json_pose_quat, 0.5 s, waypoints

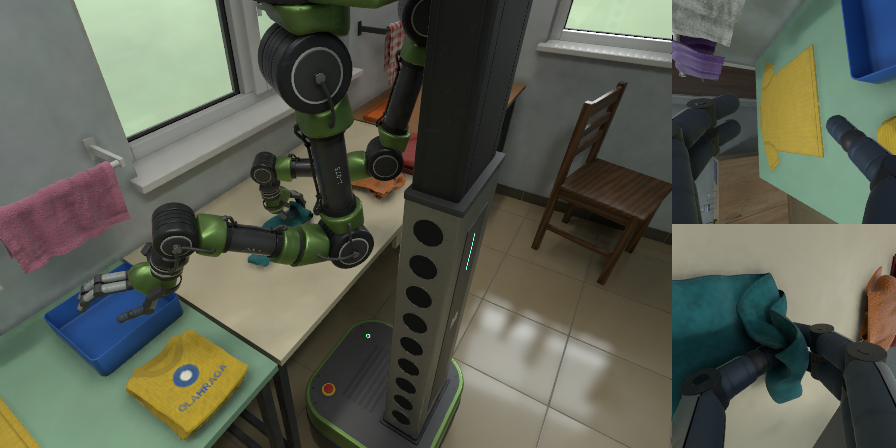R 419 -101 182, -9 -71 -70, -9 -69 72, 0, tips 0 -6 141, 12 9 145, -12 10 145. L 333 562 387, 57 69 -44, -14 -45 -88, 70, tips 0 44 146, 12 -44 147, -12 -43 147. Base. Camera -326 715 979, 46 -64 -62, -82 -57 -3
{"right": {"position": [0.419, -0.101, 0.182], "rotation": [0.388, 0.920, -0.057, -0.024], "gripper": 0.000, "thumb": [0.000, -0.006, 0.141], "index": [0.012, 0.009, 0.145], "middle": [-0.012, 0.010, 0.145]}, "left": {"position": [0.333, 0.562, 0.387], "rotation": [0.479, -0.821, 0.215, -0.223], "gripper": 0.070, "thumb": [0.000, 0.044, 0.146], "index": [0.012, -0.044, 0.147], "middle": [-0.012, -0.043, 0.147]}, "base": [0.000, 0.000, 0.000]}

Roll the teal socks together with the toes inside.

{"right": {"position": [0.418, -0.099, 0.180], "rotation": [0.406, 0.912, -0.057, -0.023], "thumb": [0.000, 0.010, 0.133], "index": [0.012, -0.008, 0.137], "middle": [-0.012, -0.007, 0.137]}, "left": {"position": [0.333, 0.561, 0.387], "thumb": [0.000, 0.044, 0.145], "middle": [-0.012, -0.044, 0.147]}}
